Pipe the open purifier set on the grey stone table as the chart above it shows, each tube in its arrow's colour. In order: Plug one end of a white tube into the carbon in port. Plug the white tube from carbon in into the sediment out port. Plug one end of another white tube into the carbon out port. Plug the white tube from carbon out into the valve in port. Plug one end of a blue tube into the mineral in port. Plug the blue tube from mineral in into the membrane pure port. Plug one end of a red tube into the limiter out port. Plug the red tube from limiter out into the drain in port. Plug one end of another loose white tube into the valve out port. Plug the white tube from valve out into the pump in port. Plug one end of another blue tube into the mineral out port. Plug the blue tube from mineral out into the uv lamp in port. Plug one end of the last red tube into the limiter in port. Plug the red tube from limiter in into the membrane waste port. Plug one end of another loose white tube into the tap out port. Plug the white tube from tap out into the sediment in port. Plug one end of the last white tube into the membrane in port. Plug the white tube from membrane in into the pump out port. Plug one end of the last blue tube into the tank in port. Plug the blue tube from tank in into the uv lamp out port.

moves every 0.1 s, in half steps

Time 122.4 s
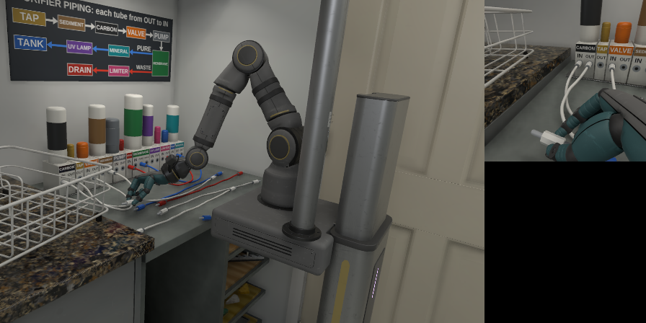C515 R431602496459570441418500557003t513528604i513549606m506536560e506502519

R462446566493564503500m500500497
R457456574492572502500t503520493i504480492
R451464580492576502500t503523491i504476489m500500497
R446472580491578499500t504526489i505473487
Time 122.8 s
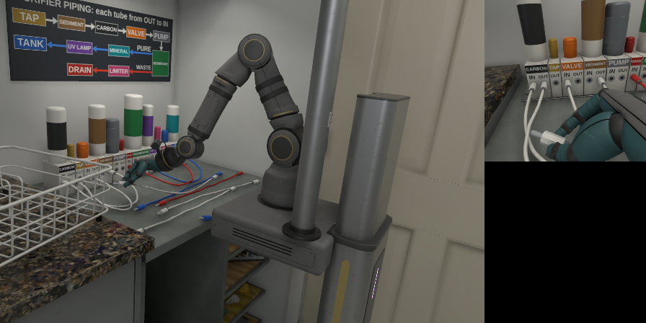C515 R423594509437567460448502585002t512528604i513549606m506537557e508497511

R443480580492578498500t504529486i506470484m500500497
R442488579490578496500t505532483i507468481
R442494579490578494500t506535481i508466479m500500498
R440504578489578491500m500501498
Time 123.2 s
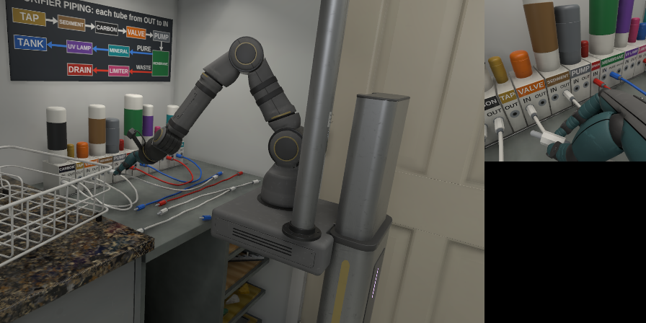C515 R412591524427567488492509599002t512529604i513548606m506537554e502500507

R439512573488576488500
R441526562490574486500i508466478
R447536552491568488500
R457542535493556489500
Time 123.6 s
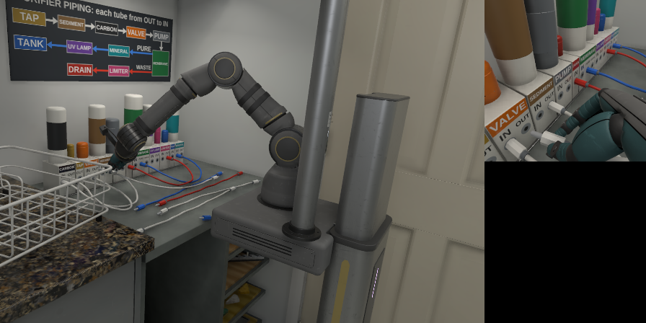C515 R402596535432572515535513593002t512528604i513548606m506538553e490510507

R470540522494542491500t505531484i507468482
R481530512497526493500t506534481i508466478
R491520506499514497500t505529486i506471484
R495510504t504522491i504478490m500501499
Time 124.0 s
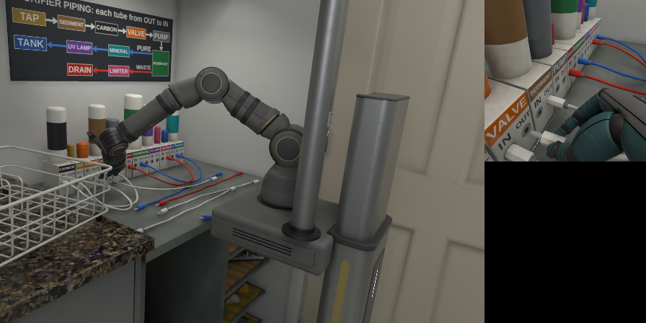C515 R399601537438575523549514586002t512529604i513549606m506538553e482521508

Rt503517494i503482493
Rm500500499
Rt504517494i503481492
hold
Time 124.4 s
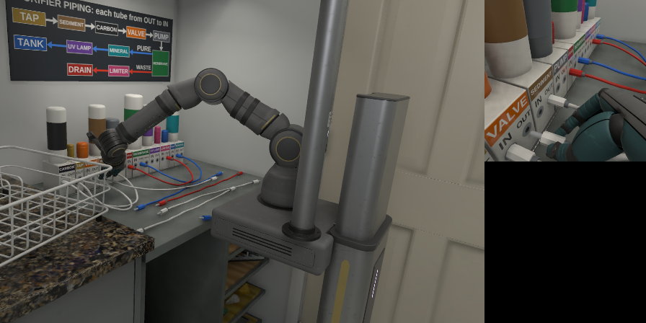C515 R398602537438575524549513586003t513528604i513549606m506538552e481522508

hold
hold
hold
hold
R499498502498506499500
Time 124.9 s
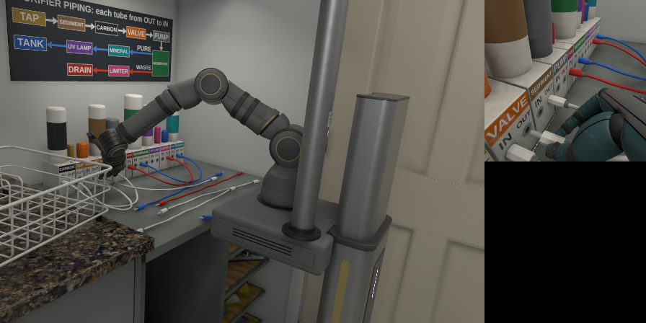C515 R398602537438575524549514586003t513528605i513549606m506538552e481522508

R495500504498510499500
R491500506498510499500
R491500506498508499500
R491498506
